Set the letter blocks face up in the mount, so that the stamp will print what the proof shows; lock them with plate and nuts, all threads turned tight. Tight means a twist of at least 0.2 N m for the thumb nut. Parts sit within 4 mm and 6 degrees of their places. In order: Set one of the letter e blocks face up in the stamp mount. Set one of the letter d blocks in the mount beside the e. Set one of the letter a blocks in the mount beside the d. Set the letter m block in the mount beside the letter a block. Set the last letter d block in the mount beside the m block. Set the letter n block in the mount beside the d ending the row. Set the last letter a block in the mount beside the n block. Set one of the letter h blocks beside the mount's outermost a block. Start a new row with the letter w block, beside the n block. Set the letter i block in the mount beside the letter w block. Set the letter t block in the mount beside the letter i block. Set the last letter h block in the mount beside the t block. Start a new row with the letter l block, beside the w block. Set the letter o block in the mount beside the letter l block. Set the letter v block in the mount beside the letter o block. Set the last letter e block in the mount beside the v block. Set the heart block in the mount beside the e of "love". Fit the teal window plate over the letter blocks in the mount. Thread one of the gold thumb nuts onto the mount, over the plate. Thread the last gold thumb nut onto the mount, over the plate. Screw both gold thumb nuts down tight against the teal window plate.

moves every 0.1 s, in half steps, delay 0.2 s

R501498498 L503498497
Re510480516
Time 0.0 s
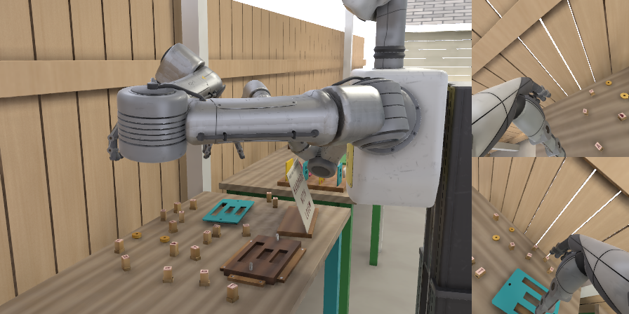C512 R488578622500600500403500523104t509490633i525612635m507613635r489613631e576586635 L444554507500600500597500477104t509510633i525388635m506387635r489387631e470522413

Re530448542
R503496497e543422557
Re545410558
Re542406553
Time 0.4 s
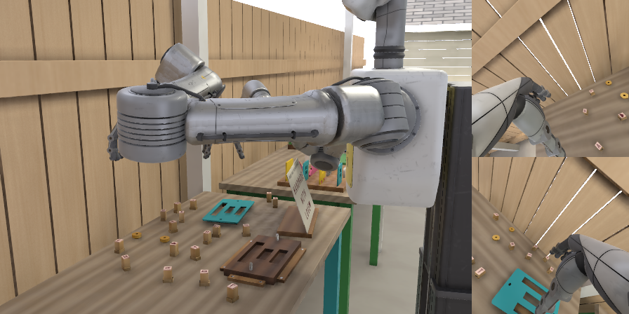C512 R488578622500600500403500523104t509490633i525612635m507613635r489613631e579581639 L444554507500600500597500477104t509510633i525388635m506387635r489387631e470522413

Re537402546
Re532396539
Re528396532
Re519398524
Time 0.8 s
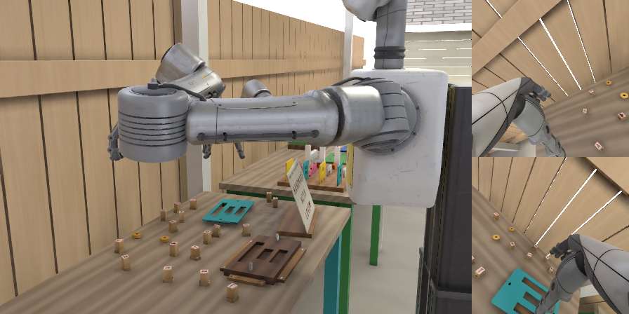C512 R488578622501600500403500523104t509490633i525612635m507613635r489613631e589556651 L444554507500600500597500477104t509510633i525388635m506387635r489387631e470522413

R503498497e515398519
Re509426511
hold
hold
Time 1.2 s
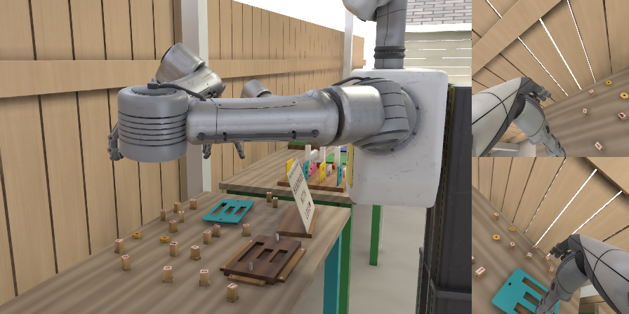C512 R488578622501600500403500523104t509490633i525612635m507613635r489613631e592540655 L444554507500600500597500477104t509510633i525388635m506387635r489387631e470522413

hold
R506498505502498501500
R514498518502496501500
R531498546500492503500
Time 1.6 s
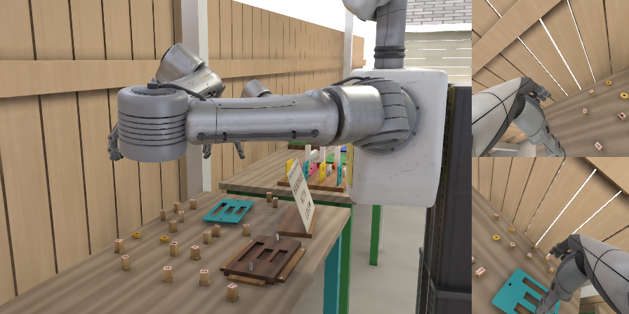C512 R488578622500600500403500523104t509490633i525612635m507613635r489613631e593535655 L444554507500600500597500477104t509510633i525388635m506387635r489387631e470522413

R547498571500486506500
R553496573501484508500e585410485
R551496563502484507500e574470485
R549498556500486506500e567542487 Le499504502
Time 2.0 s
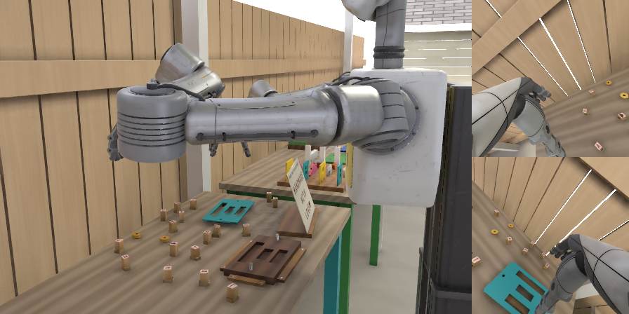C512 R494578633497600500401497515104t509490633i525612635m507613635r489613631e605525655 L444554508500600500597500477104t509510633i525388635m506387635r489387631e470522413

R562494560500484506500e578572484
R584484566501480508500e592568471
R607474557502476510500e602564459
R621464538501476508500
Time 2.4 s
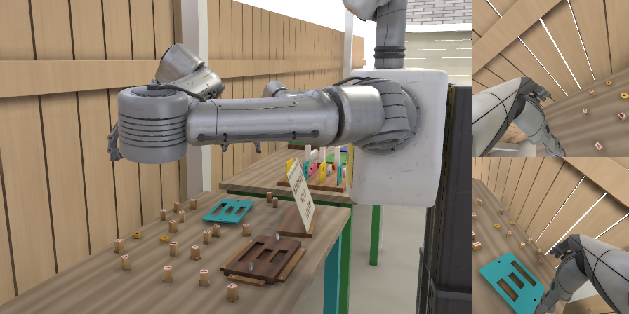C512 R508577648491600499400491501104t509490633i525612635m507613635r489613631e626531649 L444554507500600500597500477104t509510633i525388635m506387635r489387631e470523413

R633460516501476508500
R639462497499474507500
R636464484498476506500
R626466478498478506500
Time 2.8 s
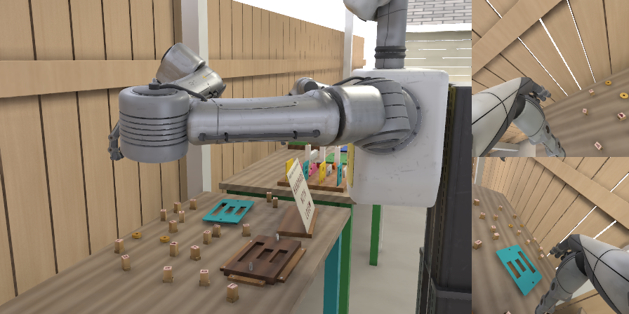C512 R534569653483598498403483484104t509490633i525612635m507613635r489613631e648545637 L445554507500600500597500477104t509510633i525388635m506387635r489387631e470522413

R598472477497482503500
R560482483497488500500
R528490490
hold
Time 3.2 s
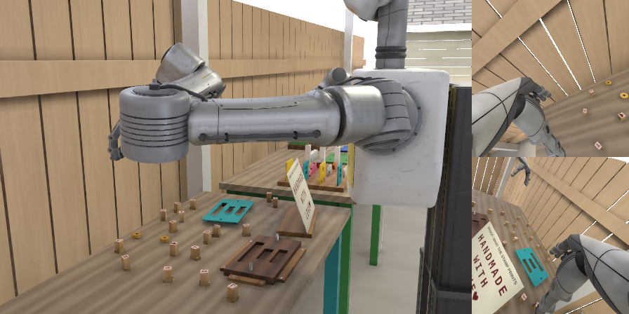C512 R553564650479598496406478474104t509490633i525612635m507613635r489613631e659551627 L445554507500600500597500477104t509510633i525388635m506387635r489387631e470522413

hold
hold
L503498497
hold
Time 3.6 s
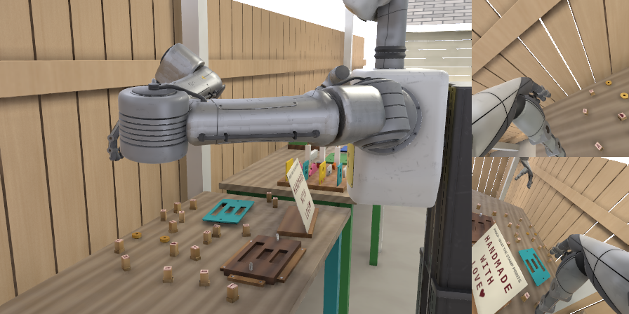C512 R555563649480598494406479472104t509490633i525612635m507613635r489613631e660552625 L444554508500600500597500477104t509510633i525388635m506387635r489387631e470522413

R501498496
R502496494
R502496494
hold
hold
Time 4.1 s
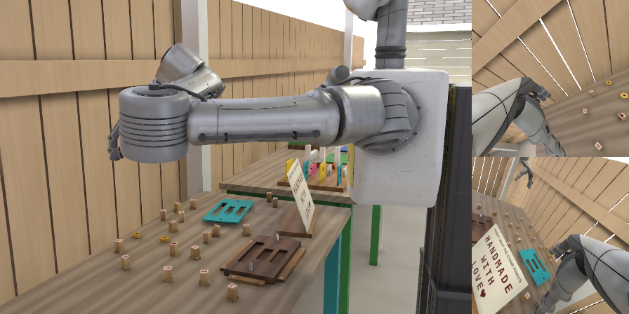C512 R555563649480598494406479472104t509490633i525612635m507613635r489613631e660552625 L444554508500600500597500477104t509510633i525388635m506387635r489387631e470523413

hold
Li499500500m500505500r500501500
Li496500500m499530495r499519501
Li494500500m499557473r499551488
Li493500500m500554455r500565456
Lm501530454r501543446
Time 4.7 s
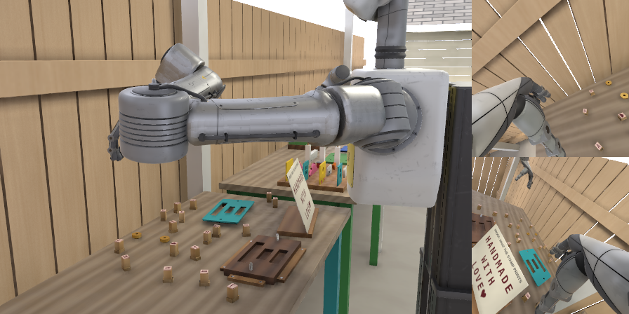C512 R555563649480598494406479472104t509490633i525612635m506613635r489613631e660552625 L444554508500600500597500477095t509510633i522388635m506410632r488401632e470523413

Lm501509474r502516460
hold
Lm500500497r501501493
Lr500499496
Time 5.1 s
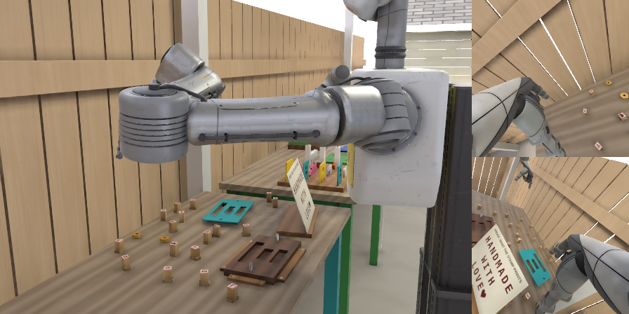C512 R555563649480598494406479472104t509490633i525612635m506613635r489613631e660552625 L444554507500600500597500477073t509510633i516388634m507453583r489457577e470523413

hold
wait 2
Ri498500500m499491500r500498500
Ri496500500m499468493r499473500
Ri493500500m499444471r499442481
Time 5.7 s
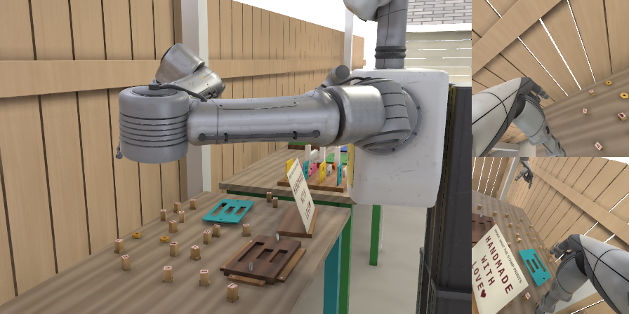C512 R555563649480598494406479472104t509490633i525612635m506613635r489613631e660552625 L444554507500600500597500477074t509510633i516388634m507453581r489457572e470523413

Ri494500500m501450453r500439454
Rm503472456r501465447
Rr501489466
Rr501498488
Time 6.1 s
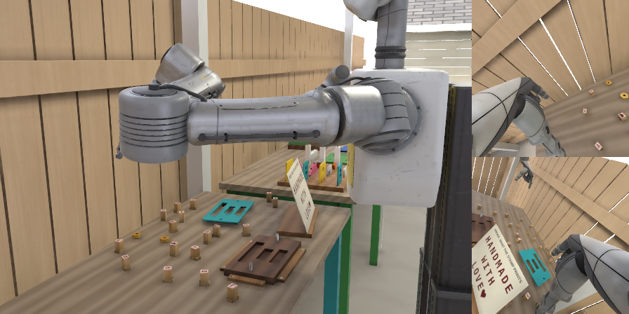C512 R555563649480598494406479472075t509490633i517612635m506551596r488547597e660552625 L444554507500600500597500477074t509510633i516388634m507453581r489457572e470523413

Rm500499497r501499493
hold
hold
hold
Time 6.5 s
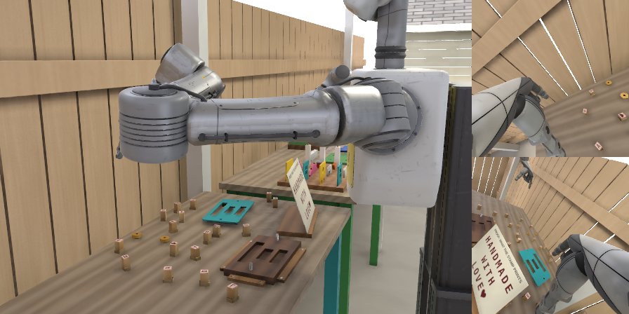C512 R555563649480598494406479472073t509490633i517612634m507547581r489543573e660552625 L444554507500600500597500477074t509510633i516388634m507453581r489457572e470523413

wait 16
Rt500502501i499498501 L501500498t500498501i500502501
Rt501506501i499492501 L497510503499506502500t501494501i500509502
Rt501509501i499488501 L492526512496516502500t502491500i500512501
Rt501510500i500490500 L478558537492538503500t502490500i500512500
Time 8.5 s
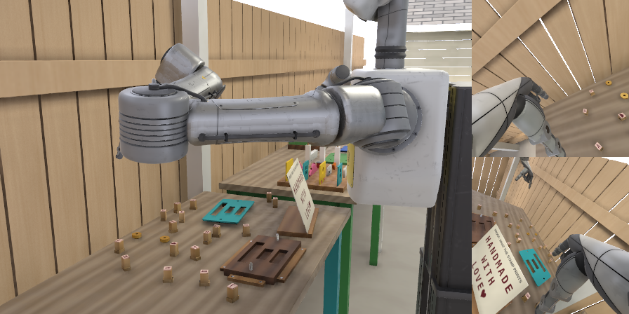C512 R555563649480598494406479472072t509491633i516611635m507547580r489543571e660552625 L444554508500600500597500477072t509509633i516389635m507453581r489457572e470523413

Ri500495499 L464588562486562507500t501493500i500510499
Ri500495499 L451610582484584512500i500509500e491552540
Rt500502499i500493500 L445618593485596517500t501498498i500510500e492548546
Rt501506500i500490500 L442622596487602521500t501494500i500510500
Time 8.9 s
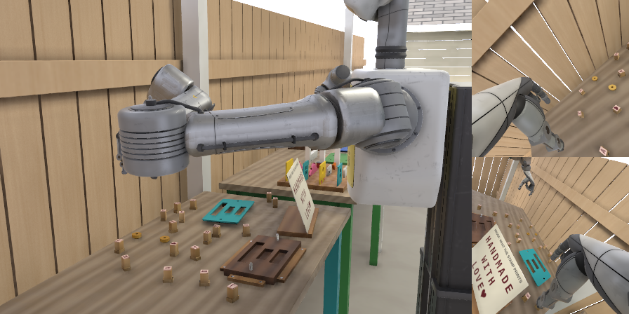C512 R555563649480598494406479472053t511502634i516597636m507547580r489543571e660552625 L437571519494599491580499439052t511498634i517407635m507453581r489457572e468531420

Rt501509500i500490500 L444620594490602523500t502491500i500511500
Rt502510500i500489500 L446612588496598526500t502490500i500505500
Rt501510500i500495500 L449610583500594524500t502490500i500504500e493512584
Rt501510500i500495500 L455598569503580521500t502490500
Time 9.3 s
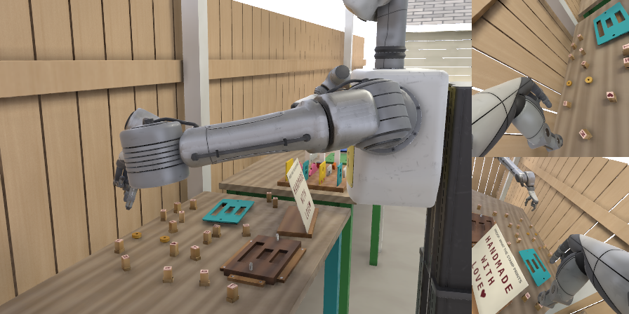C512 R555563649480598494406479472041t512509634i516586636m507547580r489543571e660552625 L426593537476597491528498404039t512490634i517418635m507453580r489457572e467537430

R503498497t499499500 L458586559505568518500t500497500i500505499m500500499r500500499
Rt500508499i502486498m500500499r500501499 L466576547508556515500t500503500i500501500m500500499
Rt500499500i500499500m500501500r500501500 L478556534506540511500t500501500m500500501
Rt501503500 L490534518505522507500t501496500m500500501
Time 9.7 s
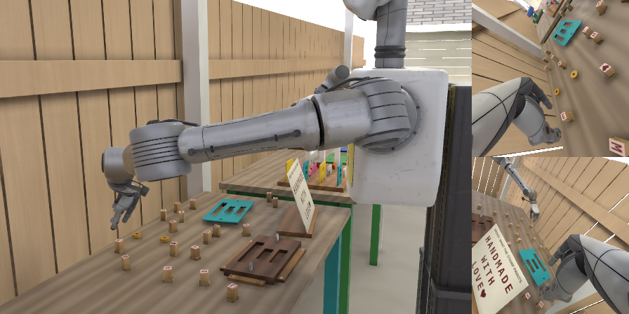C512 R555563649480598494406479472030t513517634i516579636m507547580r489543571e660552625 L415613552463592509474499403028t513482634i517422635m507453580r489456571e466540447

Rt500503500i499502500m500500501r500500501 L498512506502510504500
Rt501503500i500502500 Lt500496500i500504500
Lt501485498i501516497m500500497r500500498
Lt500499500i499499500m500500499r500500501
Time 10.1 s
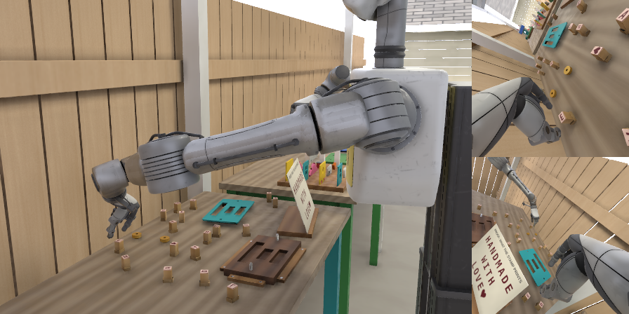C512 R555563649480598494406479472024t514521634i516577635m507547580r489544571e660552625 L413619556461591517460500408026t514479634i517421635m507453580r489457571e468548456

Lm500500501r500500501
Lt499506501i499491501
L501496496m500500501
L502494494
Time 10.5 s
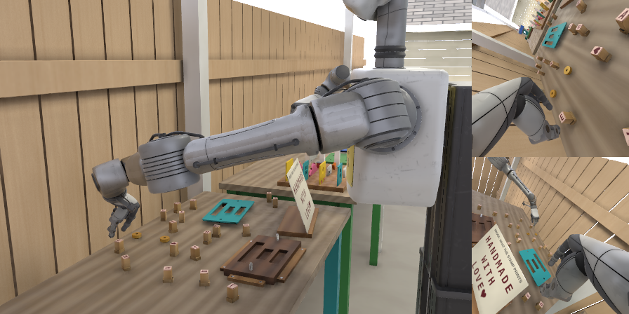C512 R555563649480598494406479472025t514522634i517579635m507547580r489544572e660552625 L413619556461591517460500408023t514477634i516422635m507453580r489457571e468548457

hold
hold
Lt500499500
L503506500t501496500i500503500
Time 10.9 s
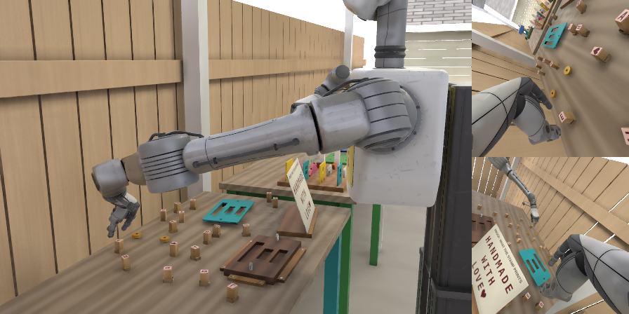C512 R555563649480598494406479472025t514522634i517579635m507547580r489544572e660552625 L413619556461591517460500408025t514478634i516421635m507453580r489457571e468547456

L503514500500498500500
L504526501t501485497i502514497m500500498r500500498
L504532501500496500500t500499500i500501500m500499500r499500500
L504530498t500495499i500504499m500499500r499500500
L503520497t499506501i499496501m500500501r500500501
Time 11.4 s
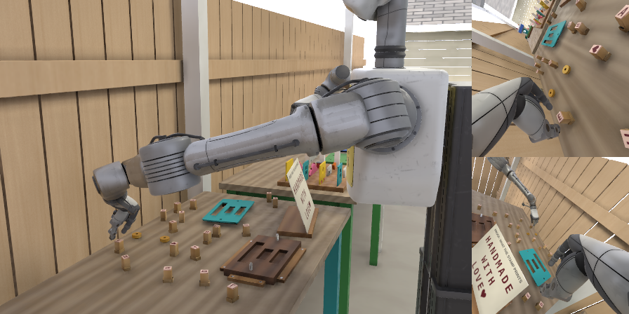C512 R555563649480598494406479472025t514522634i517579635m507547580r489544572e660552625 L413623556461591516461500408010t516468633i517430634m507453579r489456570e469550458

L503508497i499498501
hold
hold
hold
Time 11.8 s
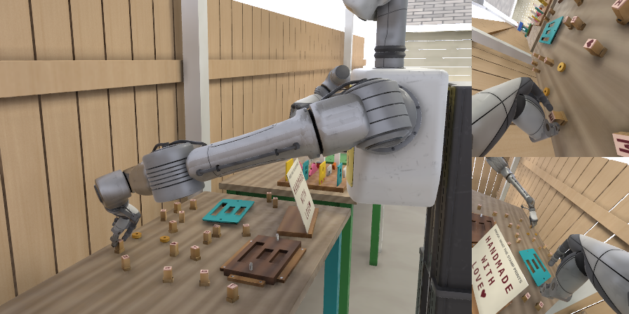C512 R555563649480598494406479472025t514522634i517579635m507547580r489544572e660552625 L413627556461591516462500407017t515473634i516426635m507453580r489457571e470552458

L501498498t500497501i500504500
Lt501496501i500505500
Lt501495500i500506500
Lt501494500i500506500
Lt501495500i501506500
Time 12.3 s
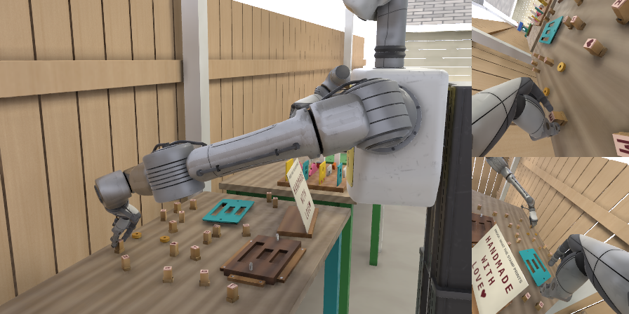C512 R555563649480598494406479472025t514522634i517579635m507547580r489544572e660552625 L413627556461591516462500407013t515470635i516429636m507453580r489457571e470552459

Lt501496500i501506500
Lt500498499i500503499
Lt501493498i501507498m500500499r500500499
Lt501489496i501510496m500500496r500500497
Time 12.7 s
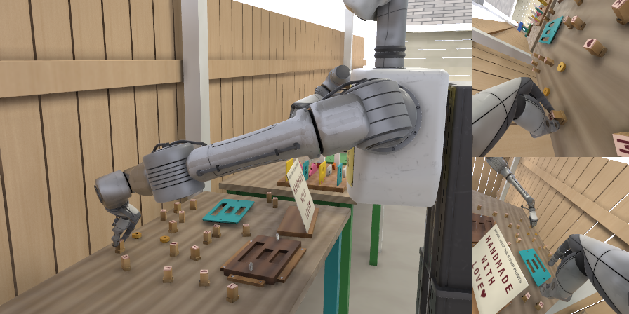C512 R555563649480598494406479472025t514522634i517579635m507547580r489544572e660552625 L413627556461591516462500407007t516467635i517434636m507453580r489457571e470552459

Lt501488496i502511496
L503488497t501488497i502512497m500500497r500500497
L503474497t501488497i502511497m500500497r500500497e494482498
L507448495500502500500t501488497m500500497r500500497e488466487
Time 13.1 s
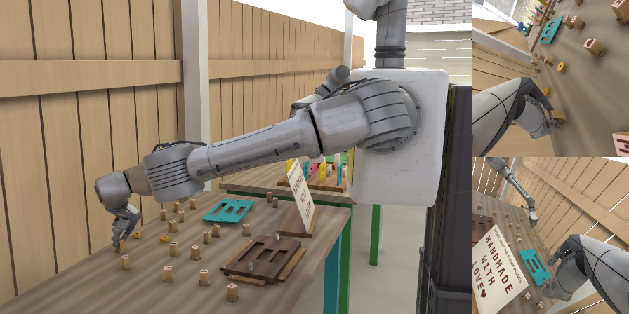C512 R555563649480598494406479472025t514522634i517579635m507547580r489544572e660552625 L413627556461591516462500407006t516466634i517434635m507453576r489456568e470552458

Re500494503 L514420493500506500500t501488497m500500497r500500497e484452475
L540420485500520500500t501488497m500500497r500499497e487456457
L576444471500540500500e491474447
L611474459500556500500t501488497m500500497r500499497e497498436
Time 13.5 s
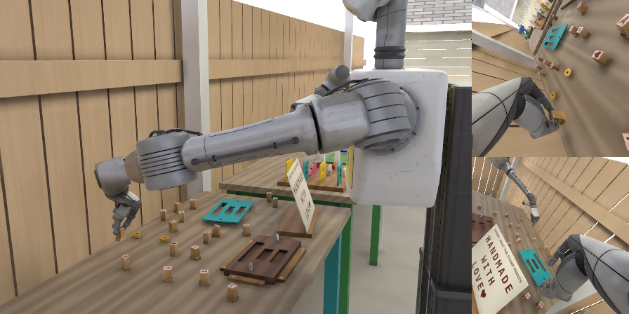C512 R555563649480598494406479472025t514522634i517579635m507547580r489544572e661551625 L417613556461590518457500410006t516466634i517435636m507453573r489456564e467543452

L633490452501568498500e502514440
L644498448500576497500t501488497i501512496m500500497r500499498e507518447
L648498449500580497500e506516463
L649500452500580497500e504514480
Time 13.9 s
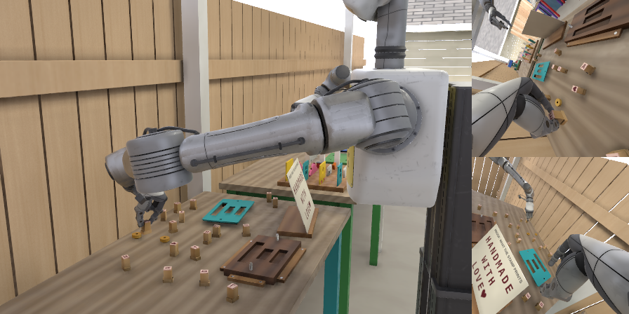C512 R555563649480598494406479472025t514522634i517579635m507547580r489544572e661551625 L439610548470590531426499432006t516466634i517434636m507452570r489455561e466543441

L650500451498580499500e503510487
L650500451498580499500t502488496m500499499r500499500e503512500
L650500451500580497500e501508511
L639504454498574496500e500508521
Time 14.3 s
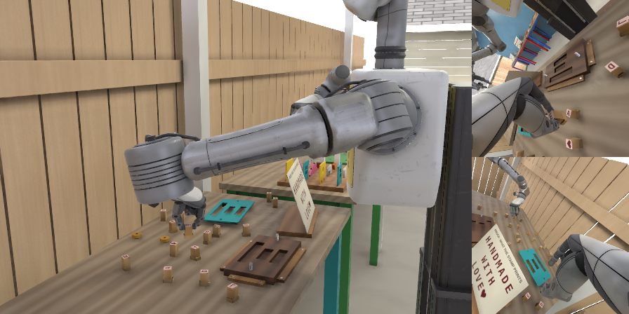C512 R555563649480598494406479472025t514522634i517579635m507547580r489544572e661551625 L474610538493590542401498488006t516466634i517435636m507452568r489454560e468545433

L624510460497566497500e499510531
L596514470498552499500
L560516481498532499500
L528512490498516499500
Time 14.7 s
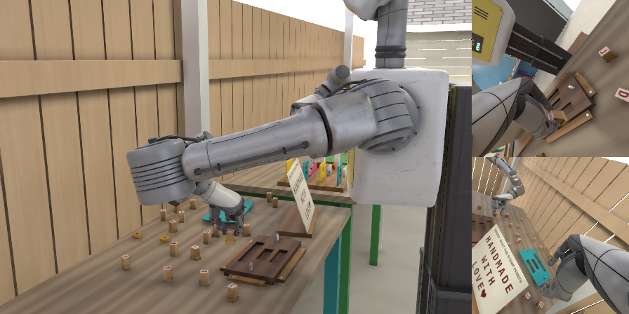C512 R555563649480598494406479472025t514522634i517579635m507547580r489544572e661551625 L497612531512591541405499530007t516466634i517435636m507451567r489453560e468546436

L511506496
hold
L503498497
hold
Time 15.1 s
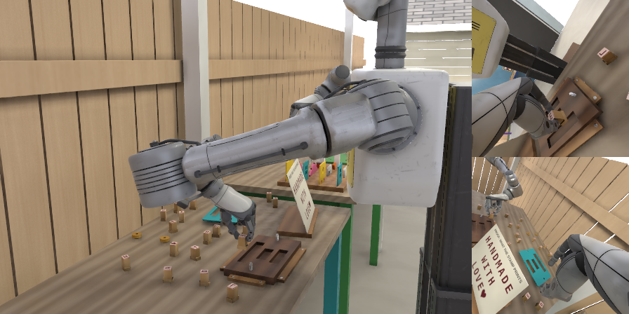C512 R555563649480598494406479472025t514522634i517579635m507547580r489544572e660551625 L503614529516591539408499540007t516466634i517435636m507451567r489453560e468548439

L501504498500502500500
L503512500503506503500
L503520500505506507500
L504526498505502510500
L505526494505500510500
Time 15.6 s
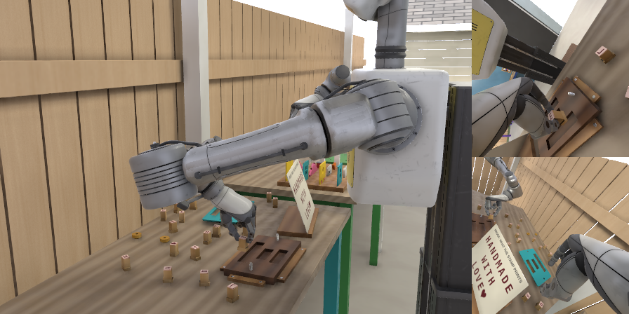C512 R555563649480598494406479472025t514522634i517579635m507547580r489544572e661551625 L503616529516591539409498542007t516466634i517435636m507451567r489453560e468549439

L505524494503500508500
L501518496502500507500
L501514498
L503510497
